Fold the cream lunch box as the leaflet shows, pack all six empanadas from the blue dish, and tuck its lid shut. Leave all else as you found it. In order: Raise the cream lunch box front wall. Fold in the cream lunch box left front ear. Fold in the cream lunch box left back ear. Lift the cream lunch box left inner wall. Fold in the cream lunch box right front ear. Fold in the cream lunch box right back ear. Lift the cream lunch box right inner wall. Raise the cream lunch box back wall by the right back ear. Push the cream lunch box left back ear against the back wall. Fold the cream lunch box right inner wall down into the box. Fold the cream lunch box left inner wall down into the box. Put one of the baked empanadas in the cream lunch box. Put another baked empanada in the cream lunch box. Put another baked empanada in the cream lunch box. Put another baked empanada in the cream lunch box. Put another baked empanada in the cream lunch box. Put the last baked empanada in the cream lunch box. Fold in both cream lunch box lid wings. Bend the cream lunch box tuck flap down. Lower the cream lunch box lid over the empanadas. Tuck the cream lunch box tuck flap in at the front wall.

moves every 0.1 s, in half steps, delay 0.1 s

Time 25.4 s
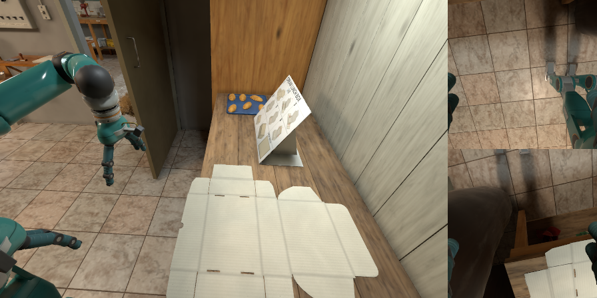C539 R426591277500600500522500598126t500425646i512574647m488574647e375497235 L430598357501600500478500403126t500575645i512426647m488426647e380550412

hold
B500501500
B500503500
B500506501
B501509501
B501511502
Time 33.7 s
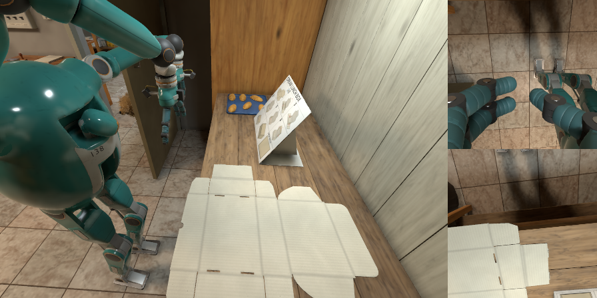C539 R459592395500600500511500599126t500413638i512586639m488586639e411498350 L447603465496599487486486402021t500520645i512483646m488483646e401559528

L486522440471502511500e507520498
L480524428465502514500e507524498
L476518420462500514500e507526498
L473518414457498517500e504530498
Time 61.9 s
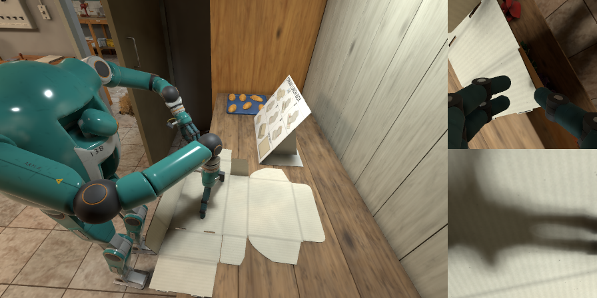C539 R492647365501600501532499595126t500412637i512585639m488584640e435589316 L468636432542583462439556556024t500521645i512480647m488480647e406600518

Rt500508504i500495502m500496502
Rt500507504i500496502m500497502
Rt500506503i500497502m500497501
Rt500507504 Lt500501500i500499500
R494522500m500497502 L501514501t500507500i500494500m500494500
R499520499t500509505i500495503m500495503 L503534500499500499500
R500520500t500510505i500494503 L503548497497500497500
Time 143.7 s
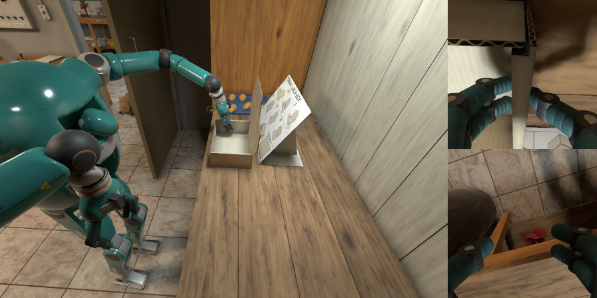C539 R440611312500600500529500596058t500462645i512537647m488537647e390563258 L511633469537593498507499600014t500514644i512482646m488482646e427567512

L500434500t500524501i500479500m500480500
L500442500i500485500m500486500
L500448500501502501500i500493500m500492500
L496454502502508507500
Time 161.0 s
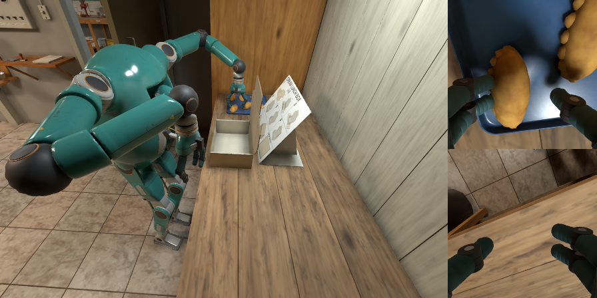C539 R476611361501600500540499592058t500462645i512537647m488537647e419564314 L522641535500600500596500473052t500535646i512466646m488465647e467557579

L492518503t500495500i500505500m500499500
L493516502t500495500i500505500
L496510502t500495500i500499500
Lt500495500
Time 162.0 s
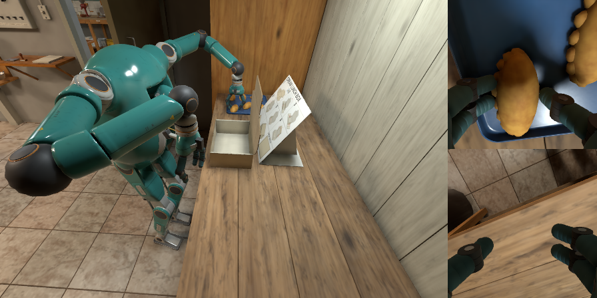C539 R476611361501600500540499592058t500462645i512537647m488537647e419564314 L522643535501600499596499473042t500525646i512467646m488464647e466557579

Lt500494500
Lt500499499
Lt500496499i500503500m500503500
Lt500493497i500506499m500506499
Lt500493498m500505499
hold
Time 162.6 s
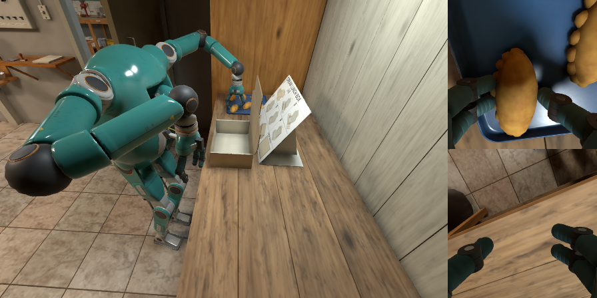C539 R476611361501600500540499592058t500462645i512537647m488537647e419564314 L521643535501600500596499473039t500522645i512468646m488466646e466557579

L499502501m500504500
L499486501
L499462499
L500436483500496500500
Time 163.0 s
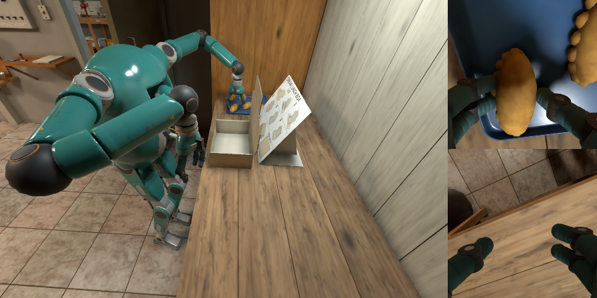C539 R477611361501600500540500592058t500462645i512537647m488537647e419564314 L521640535501600500596499473037t500521645i512468646m488466646e466556580

L496424463500490500500e503474494
L491434439500478497500e512482490
L488446414498464496500t500495499i500506499m500504499e525494485
L483458387497456494500e547514473
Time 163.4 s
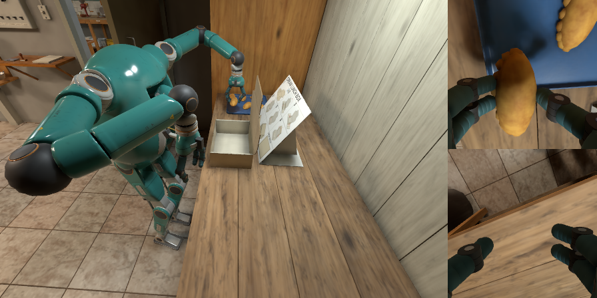C539 R476610361501600500540500592058t500462645i512537647m488537647e419564314 L518624519503600499600497493037t500521645i512468646m488467646e468552578

L479466368497452494500
L480472358497450494500
L487480356496450493500
L502488358496450493500
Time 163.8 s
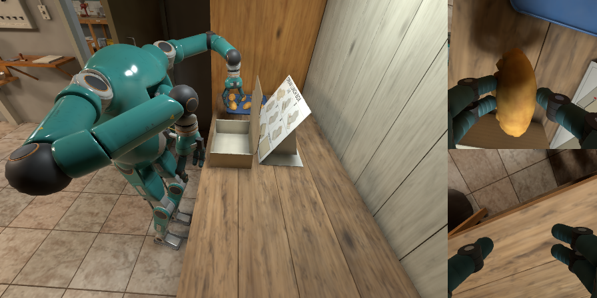C539 R477611361501600500540500592058t500462645i512537647m488537647e419564314 L515619492508600498596493525037t500521645i512469646m488467646e486559564

L517494359497450494500e593528381
L531496365497450494500
L536500374496452493500
L530516402497462494500
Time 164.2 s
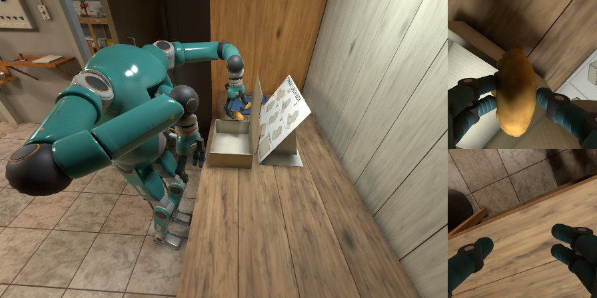C539 R477611361501600500540500592058t500462645i512537647m488537647e419564314 L521618459513599500578490562037t500521645i512469646m488467646e504565537

L518532432498474496500
L509524467497488497500
L503508491
R500500500
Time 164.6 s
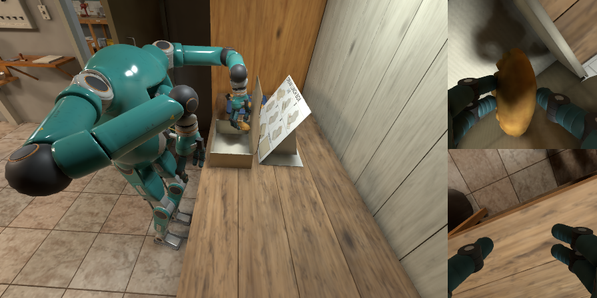C539 R477611361501600500540499592058t500462645i512537647m488537647e419564314 L523622453514599500572490568037t500521645i512469646m488467646e506568527

hold
hold
hold
L496522504
L492546509
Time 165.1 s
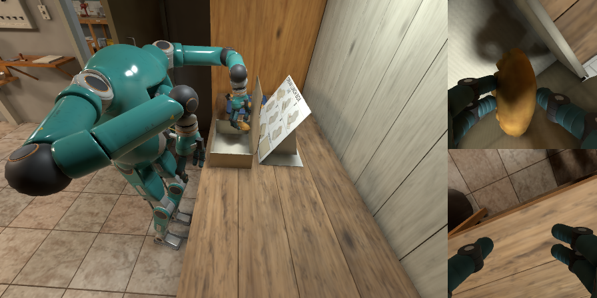C539 R477611361501600500540499592058t500462645i512537647m488537647e419564314 L522624453514599500573490568037t500521645i512469646m488467646e506569528

L493560507
L497562503
L499556501
L499546501
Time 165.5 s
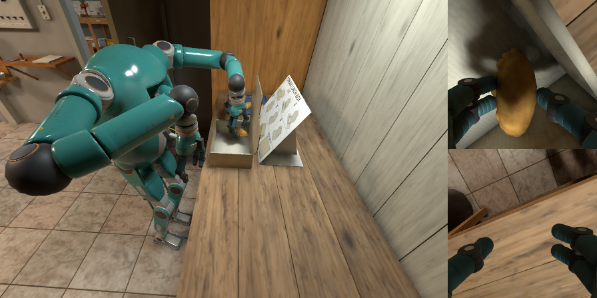C539 R477611361501600500540499592058t500462645i512537647m488537647e419564314 L522637454514599500573490568037t500521645i512469646m488467646e505576529

L500536500
L500526500
L500514500
L500504500
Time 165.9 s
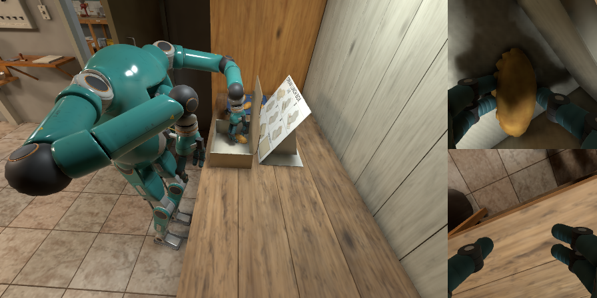C539 R476611361501600500540499592058t500462645i512537647m488537647e419564314 L522642454514599500573490568037t500522645i512469646m488467646e504579529

hold
hold
Lt500497499i500502500m500502500
Lt500499500i500500501m500499500
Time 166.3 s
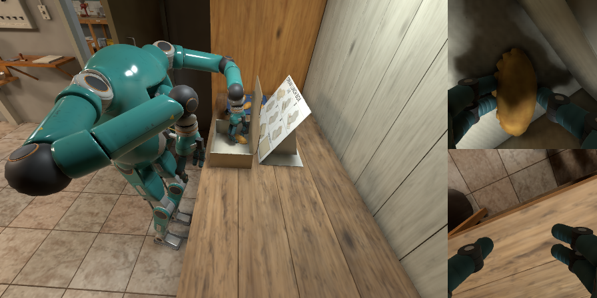C539 R476611361501600500540499592058t500462645i512537647m488537647e419564314 L521642454514599500573490568037t500522645i512469645m488467646e504579529

Lt500501500i500498500m500498500
Lt500503500i500497500m500497500
Lt500504500i500495500m500496500
Lt500512500i500490501m500492500
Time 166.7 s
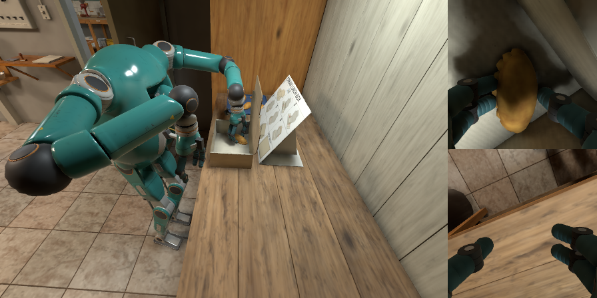C539 R477611361501600500540499592058t500462645i512537647m488537647e419564314 L522642454514599500573490568042t500525646i512468645m488465646e504579529

Lt500513500i500487502m500491501
Li500486502m500491501
Li500486502m500493501
Li500486501m500494500
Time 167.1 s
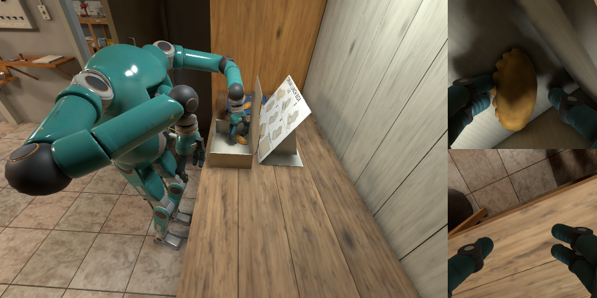C539 R477611361501600500540500592058t500462645i512537647m488537647e419564314 L522642454514599500573490568059t500537646i512464646m488457647e504579529

L497494500i500486501
L499476499i500498501m500503500
L501444499
L500412500i500509500
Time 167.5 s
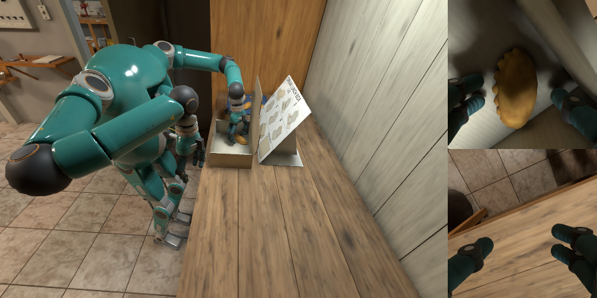C539 R477611361501600500540499592058t500462645i512537647m488537647e419564314 L522636454514599500573490568064t500538646i512457647m488456647e505576529

L496406513500492500500i500505500m500504500e503442511
L493420534500478500500i500503500m500505500
L482446568499460501500
L469476603496438504500t500496499i500503499m500502499
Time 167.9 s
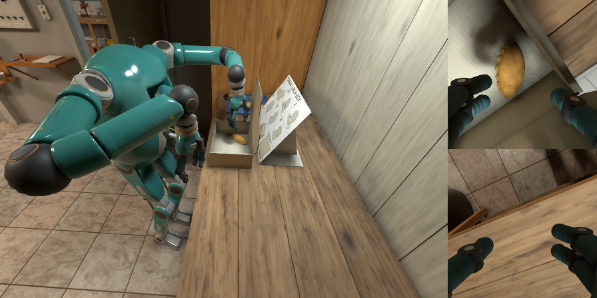C539 R477611361501600500540499592058t500462645i512537647m488537647e419564314 L520620459514599501564490576060t500538646i512462647m488461647e504566536

L464496626496426504500t500501500i500501500m500502500
L467502640496422504500t500501500m500501500
L487504642496422504500
L517506640496422504500
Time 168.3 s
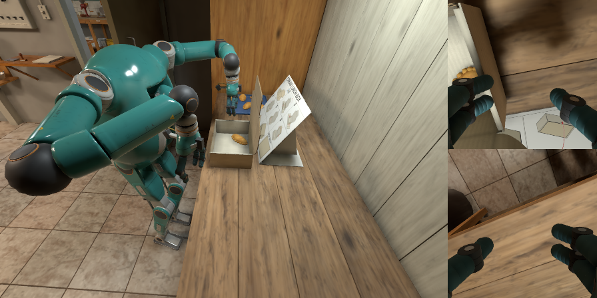C539 R477611361501600500540499592058t500462645i512537647m488537647e419564314 L514619488509600503513496599058t500538645i512463647m488463647e488561562

L544510637497422503500
L563514640497422503500e432464551
L573518638496422502500e453478532
L576520629496424502500e476498516
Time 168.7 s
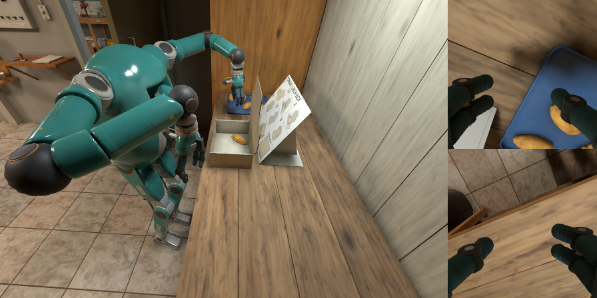C539 R477611361501600500540499592058t500462645i512537647m488537647e419564314 L525621519504600503454499589058t500538645i512463647m488463647e473555575

L567526610496426504500e496510504
L555524590496430502500e499510501
L539536567499446501500e506516497
L525546546500466500500
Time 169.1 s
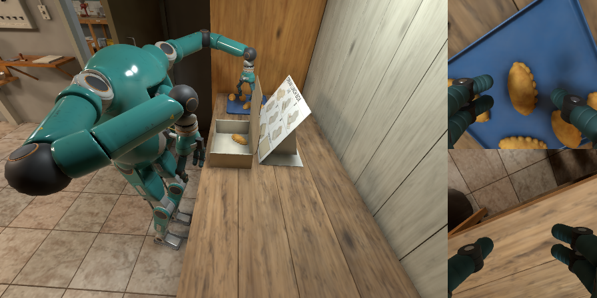C539 R477611361501600500540499592058t500462645i512537647m488537647e419564314 L539628543500600500413500549058t500538645i512463647m488463647e472557576

L514540526500484500500
L505520510
L501502501501500499500
hold
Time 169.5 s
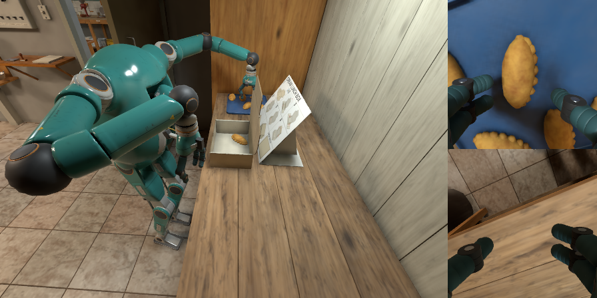C539 R477611361501600500540499592058t500462645i512537647m488537647e419564314 L541633547500600500409500542058t500538645i512463647m488463647e473560575

hold
hold
L503518491500504500500t500496500i500504500m500504500
L502534486500510500500t500495500i500505500m500505500
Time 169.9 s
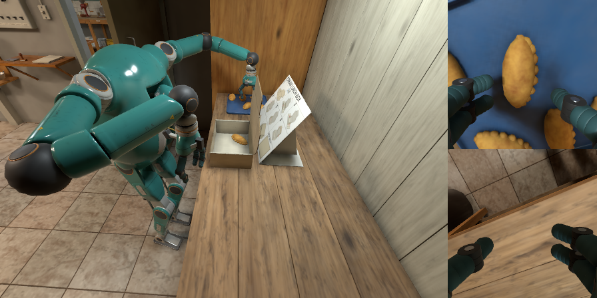C539 R476611361501600500540499592058t500462645i512537647m488537647e419564314 L541634546500600500410500543057t500537645i512464647m488463647e474560575

L501542490t500495500i500505500m500505500
L500538497t500495500i500506500m500505500
L499532501t500495500i500506500m500505500
L500522500t500495500i500506500m500506500
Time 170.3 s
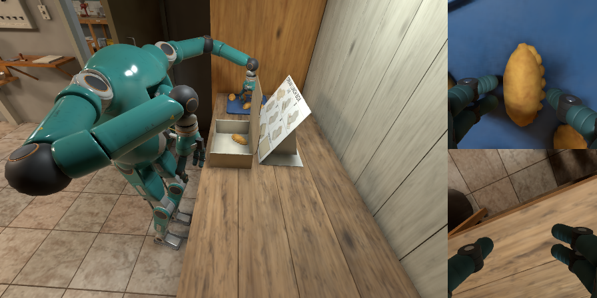C539 R477611361501600500540499592058t500462645i512537647m488537647e419564314 L542642545500600500411500546046t500532645i512469647m488469647e475564574

L500512500t500495500i500506500m500506500
Lt500501500i500502500m500506500
L497508500t500501500i500501500m500506500
Lt500497499i500502499m500502499
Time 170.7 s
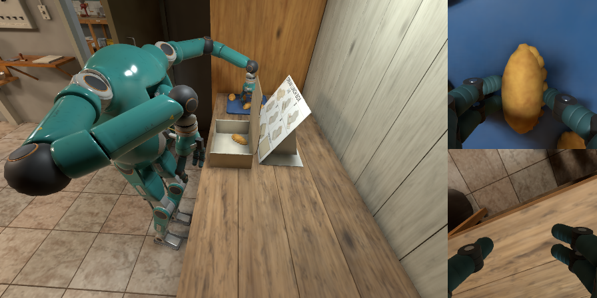C539 R476611361501600500540499592058t500462645i512537647m488537647e419564314 L542643545501600500411501546038t500529645i512473646m488474647e475565574

Lt500492498i500504499m500503499
Lt500491498i500505499m500503499
Lm500504499
Lm500505499
L496504502
L496486502
L496464499500502503500
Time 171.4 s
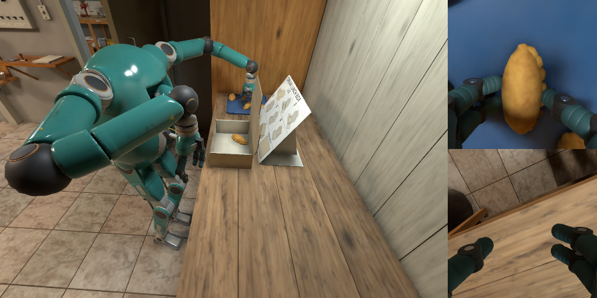C539 R477611361501600500540500592058t500462645i512537647m488537647e419564314 L542641545500600500411500546036t500527645i512474646m488475646e475564574

L494436483500508500500
L485422466501516499500
L470432447503534500500
L457452429503550500500
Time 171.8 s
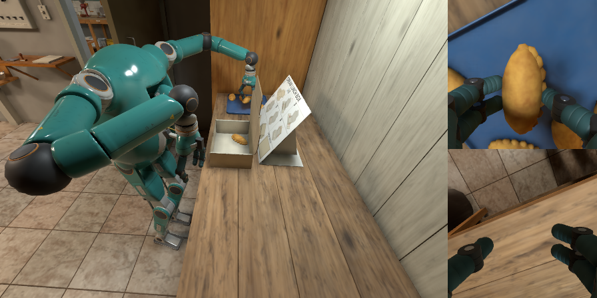C539 R476611361501600500540499592058t500462645i512537647m488537647e419564314 L536627536501600502422500563036t500527645i512474646m488475646e473558575

L442464407503558497500
L430468390503562497500e511486491
L426474375504564498500e531498479
L430480368503562500500e551514463
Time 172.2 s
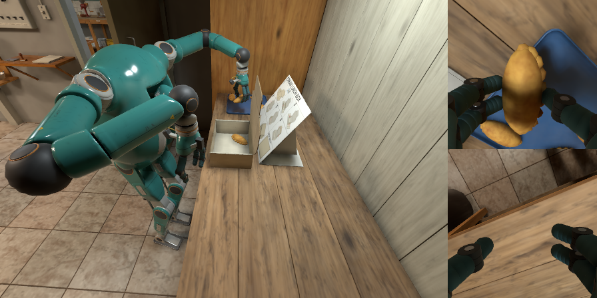C539 R476611361501600500540500592058t500462645i512537647m488537647e419564314 L523621515505600504454499589036t500527645i512474646m488475646e476556573

L444484364501562499500
L459490365501564499500
L483494360504564498500
L503496357504562498500
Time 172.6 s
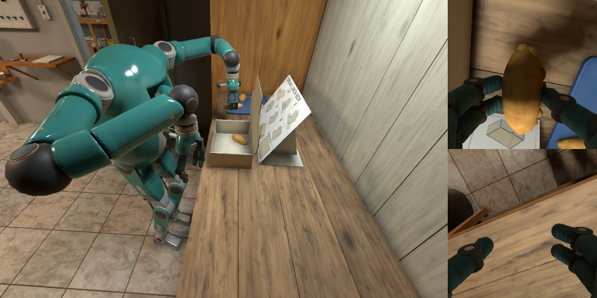C539 R476611361501600500540500592058t500462645i512537647m488537647e419564314 L513618485509600504501496600036t500527645i512474646m488475646e493563556

L518498349501564499500
L525498348501564499500e560510361
L526498362503564497500e543500370
L525502380501560496500e527500390
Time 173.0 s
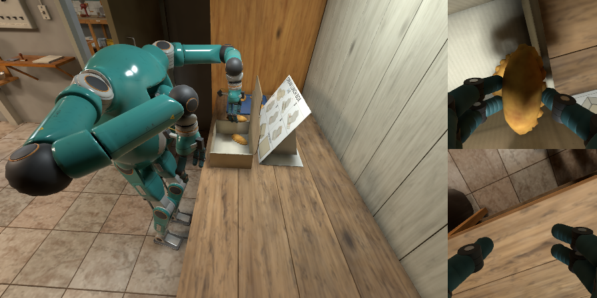C539 R477611361501600500540500592058t500462645i512537647m488537647e419564314 L518617452512599502548493587036t500527645i512474646m488475646e507566526

L519522410501548499500
L512540437500536497500
L506562467500522497500
L502578486499510499500
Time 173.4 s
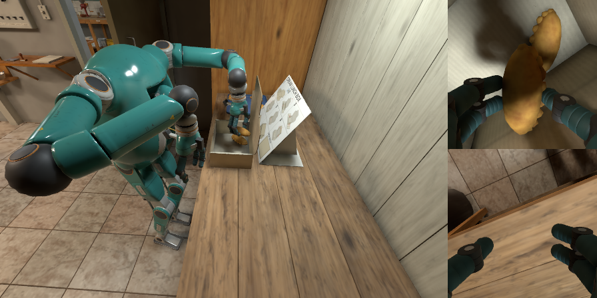C539 R477611361501600500540500592058t500462645i512537647m488537647e419564314 L521628437514599500572490569036t500527645i512474646m488475646e508570513

L500578497500504500500
L500566500
L500550500
L499536501
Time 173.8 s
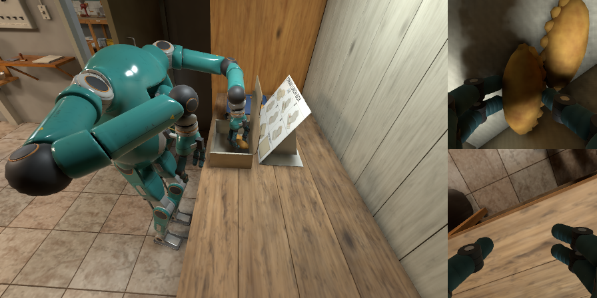C539 R477611361501600500540499592058t500462645i512537647m488537647e419564314 L521641436514599500572490568036t500527645i512474646m488475646e507578512

L499518501
L500506500
L500504500
hold
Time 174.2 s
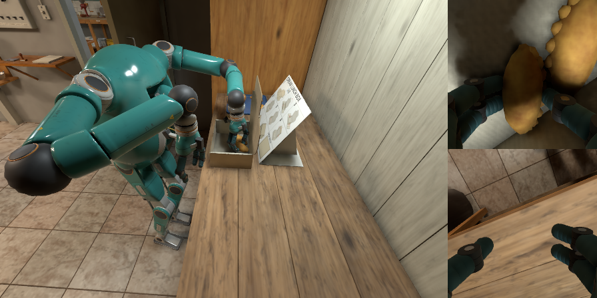C539 R476611361501600500540499592058t500462645i512537647m488537647e419564314 L520642436513599499572491568035t500527645i512475646m488475646e507579512

Lt500495499i500503500m500503500
Lt500498500i500501500m500501500
Lt500501500i500499500m500499500
Lt500502500i500497500m500498500
Lt500503500i500496501m500496500
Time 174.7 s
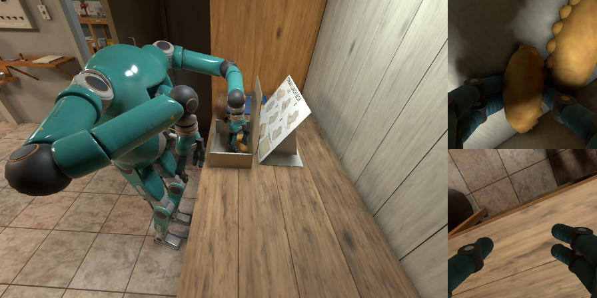C539 R476611361501600500540499592058t500462645i512537647m488537647e419564314 L520643436513599499572491568038t500529646i512475645m488474647e507580512

Lt500504500i500494501m500495500
Lt500508500i500487502m500489500
Li500485502m500488500
Li500484502m500489500
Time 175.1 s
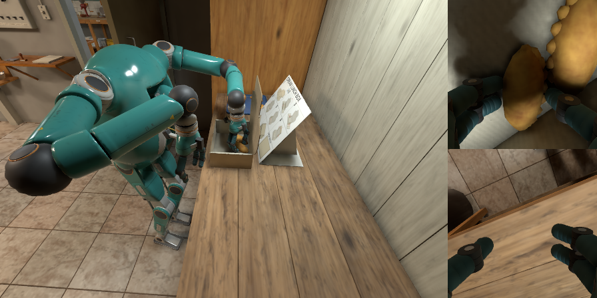C539 R477611361501600500540499592058t500462645i512537647m488537647e419564314 L521642437514599500572490568051t500536646i512471645m488466646e507579512

Li500484502m500492500
Li500484501
Lt500501500i500484501m500498500
L499502499i500485501m500503500
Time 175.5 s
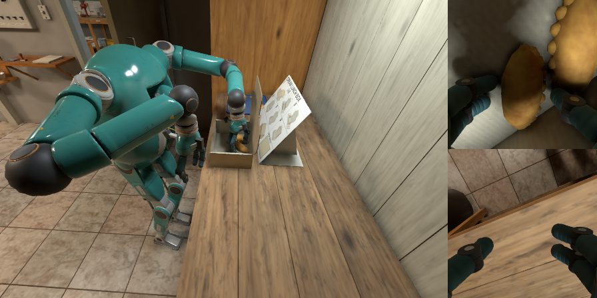C539 R477611361501600500540500592058t500462645i512537647m488537647e419564314 L521642437513599499572491568059t500537645i512464645m488458646e507579512

L499486499i500486501m500504500
L499464499i500488501m500504500
L500430500i500502501
L500410503i500509500
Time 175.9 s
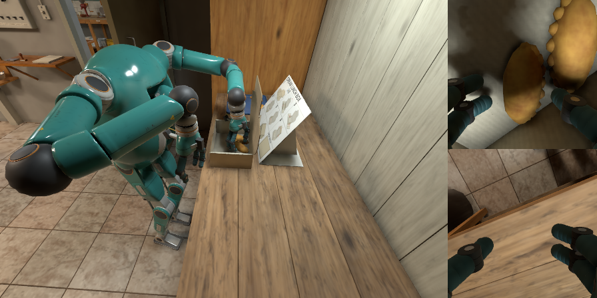C539 R477611361501600500540499592058t500462645i512537647m488537647e419564314 L521637436514599500572490568064t500538645i512452647m488462646e508575512

L499412518500504500500i500510500
L494426541500508503500
L488456571502514504500i500504500e492468572
L482484598502520504500
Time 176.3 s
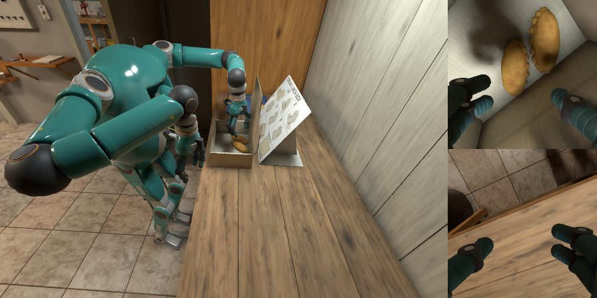C539 R477611361501600500540499592058t500462645i512537647m488537647e419564314 L519618445513599499577491564059t500538645i512462647m488463647e508566521

L475500622502522504500
L474502638502522504500
L477500644503522506500
L484500639503522506500
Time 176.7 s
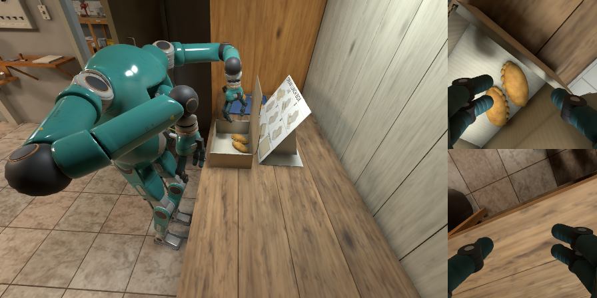C539 R477611361501600500540499592058t500462645i512537647m488537647e419564314 L515618471510599498585492551058t500538645i512463647m488463647e497563550

L498500630503522506500
L518502618503522506500
L551506609503522506500
L585510605503522506500
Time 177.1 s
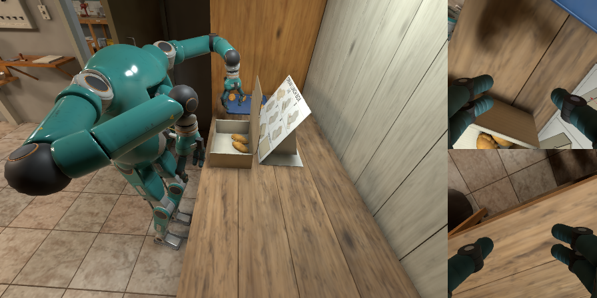C539 R476611361501600500540499592058t500462645i512537647m488537647e419564314 L517619499507600498593495536058t500538645i512463647m488463647e481557569

L610514601503522506500e490498507
L623518597502522504500e514510488
L626520588503524503500e533522474
L614526575503524503500
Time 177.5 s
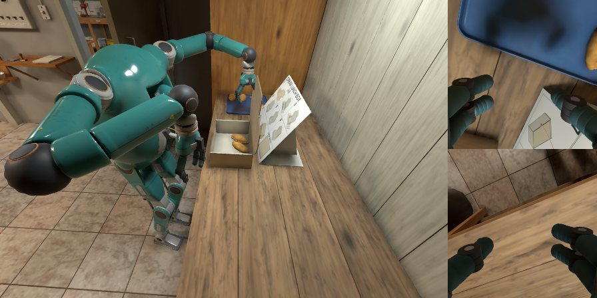C539 R476611361501600500540499592058t500462645i512537647m488537647e419564314 L545622523502600499598498518058t500538645i512463647m488463647e483559568

L595526559503522503500
L571528547504518501500
L549540535503514500500
L532544525501508499500
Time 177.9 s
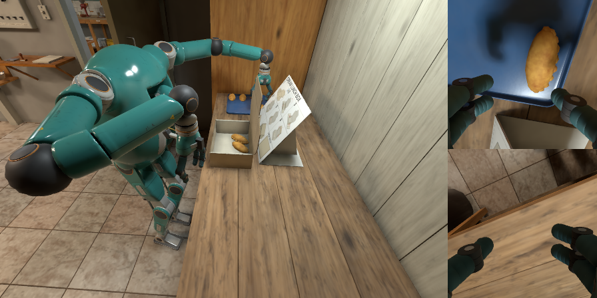C539 R477611361501600500540500592058t500462645i512537647m488537647e419564314 L560628534500600500600500505058t500538645i512463647m488463647e491566559

L516528512
L504510501
hold
hold
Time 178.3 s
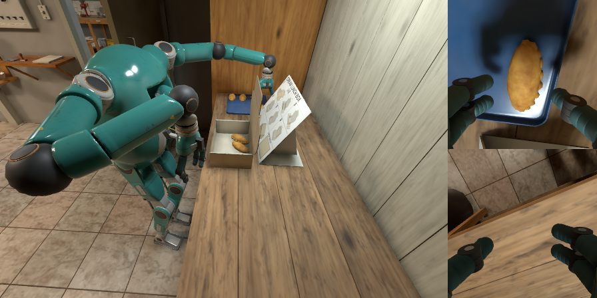C539 R477611361501600500540499592058t500462645i512537647m488537647e419564314 L564633536501600500600499503058t500538645i512463647m488463647e492568558

hold
hold
L500502500
hold
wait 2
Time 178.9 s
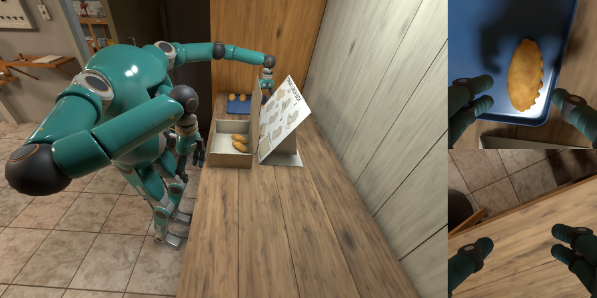C539 R477611361501600500540499592058t500462645i512537647m488537647e419564314 L564633536501600500600499503058t500538645i512463647m488463647e492568558

L504518504499504501500t500495500i500505500m500505500
L506534508499506501500
L502540507501504501500t500495500i500505500m500505500
L496534504t500495500i500506500m500505500
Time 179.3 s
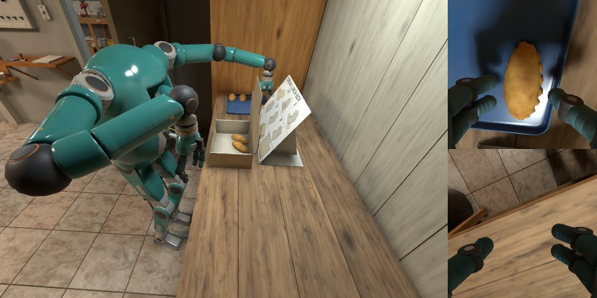C539 R477611361501600500540499592058t500462645i512537647m488537647e419564314 L564640537500600500600500500048t500533646i512468647m488467647e492571557

L494530500t500495500i500506500m500505500
L497524500t500495500i500506500m500505500
Lt500499500i500506500m500505500
L499508501t500501500i500506500m500501500
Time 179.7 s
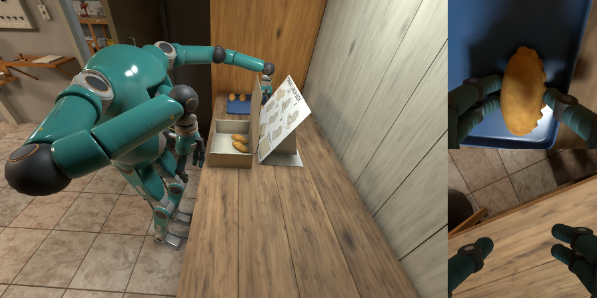C539 R476611361501600500540499592058t500462645i512537647m488537647e419564314 L564643537500600500600500500040t500529645i512474647m488472647e492573557

Lt500498500i500502500m500501500
Lt500493499i500503499m500503499
Lt500492498i500504498m500504499
hold
L497508500i500505499m500505499
